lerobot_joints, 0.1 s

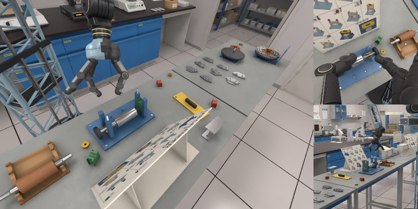R joints -3 61 -7 139 39 -42 118, 470 -173 245, 24 -51 -83, -89 -46 3, 46, tips 0 -36 176, 30 124 158, 0 33 178, -30 124 157. Torso joints 914. Camera 700 -562 626, -8 70 -71, 97 20 9
{"j1.pos": -2.8, "j2.pos": 60.7, "j3.pos": -7.2, "j4.pos": 138.7, "j5.pos": 38.7, "j6.pos": -41.5, "j7.pos": 117.7, "grip.pos": 30, "thumb_x.pos": 0.0, "thumb_y.pos": -35.7, "thumb_z.pos": 175.7, "index_x.pos": 30.3, "index_y.pos": 123.6, "index_z.pos": 158.0, "middle_x.pos": 0.0, "middle_y.pos": 33.5, "middle_z.pos": 178.2, "ring_x.pos": -30.3, "ring_y.pos": 123.9, "ring_z.pos": 157.2, "t1.pos": 914.2}

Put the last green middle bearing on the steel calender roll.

{"j1.pos": 3.0, "j2.pos": 62.1, "j3.pos": -8.9, "j4.pos": 135.0, "j5.pos": 38.6, "j6.pos": -36.5, "j7.pos": 118.2, "grip.pos": 30, "thumb_x.pos": 0.0, "thumb_y.pos": -36.1, "thumb_z.pos": 175.6, "index_x.pos": 30.3, "index_y.pos": 124.9, "index_z.pos": 157.2, "middle_x.pos": 0.0, "middle_y.pos": 32.7, "middle_z.pos": 178.1, "ring_x.pos": -30.3, "ring_y.pos": 123.8, "ring_z.pos": 157.2, "t1.pos": 915.8}
